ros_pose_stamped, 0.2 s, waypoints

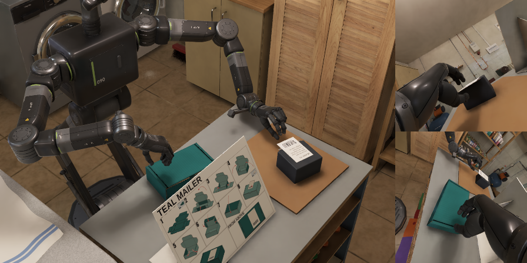R 467 -97 998, 0 1 -100, 31 95 0, 25, tips 15 27 125, 21 67 125, 4 67 125, -12 67 122, -27 69 109. L 632 351 951, 87 -18 -47, -46 9 -88, 30, tips 15 -24 125, 24 -69 125, 6 -69 125, -10 -40 66, -22 -39 60. Base. Camera 1538 -876 2279, -56 50 -66, 68 73 -1
right_pose: {position: {x: 0.4674, y: -0.0966, z: 0.9979}, orientation: {x: -0.158, y: -0.987, z: -0.003, w: 0.002}}
right_gripper: {position: 0.0250}
right_thumb: {thumb_x: 0.0148, thumb_y: 0.0271, thumb_z: 0.1246}
right_index: {index_x: 0.0208, index_y: 0.0669, index_z: 0.1253}
right_middle: {middle_x: 0.0041, middle_y: 0.0673, middle_z: 0.1250}
right_ring: {ring_x: -0.0121, ring_y: 0.0675, ring_z: 0.1216}
right_little: {little_x: -0.0274, little_y: 0.0695, little_z: 0.1094}
left_pose: {position: {x: 0.6319, y: 0.3510, z: 0.9505}, orientation: {x: -0.542, y: 0.663, z: -0.400, w: 0.327}}
left_gripper: {position: 0.0300}
left_thumb: {thumb_x: 0.0153, thumb_y: -0.0242, thumb_z: 0.1246}
left_index: {index_x: 0.0236, index_y: -0.0689, index_z: 0.1253}
left_middle: {middle_x: 0.0059, middle_y: -0.0694, middle_z: 0.1248}
left_ring: {ring_x: -0.0097, ring_y: -0.0404, ring_z: 0.0662}
left_little: {little_x: -0.0215, little_y: -0.0391, little_z: 0.0600}
base: {forward: 0.0000, left: 0.0000, turn_left: 0.000}

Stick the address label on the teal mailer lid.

right_pose: {position: {x: 0.4669, y: -0.0963, z: 0.9983}, orientation: {x: -0.159, y: -0.987, z: -0.003, w: 0.003}}
right_gripper: {position: 0.0254}
right_thumb: {thumb_x: 0.0147, thumb_y: 0.0263, thumb_z: 0.1239}
right_index: {index_x: 0.0208, index_y: 0.0671, index_z: 0.1254}
right_middle: {middle_x: 0.0041, middle_y: 0.0667, middle_z: 0.1248}
right_ring: {ring_x: -0.0121, ring_y: 0.0674, ring_z: 0.1216}
right_little: {little_x: -0.0273, little_y: 0.0693, little_z: 0.1094}
left_pose: {position: {x: 0.6534, y: 0.3461, z: 0.9482}, orientation: {x: -0.542, y: 0.663, z: -0.400, w: 0.327}}
left_gripper: {position: 0.0196}
left_thumb: {thumb_x: 0.0154, thumb_y: -0.0304, thumb_z: 0.1246}
left_index: {index_x: 0.0236, index_y: -0.0640, index_z: 0.1253}
left_middle: {middle_x: 0.0059, middle_y: -0.0648, middle_z: 0.1254}
left_ring: {ring_x: -0.0097, ring_y: -0.0404, ring_z: 0.0663}
left_little: {little_x: -0.0212, little_y: -0.0385, little_z: 0.0594}
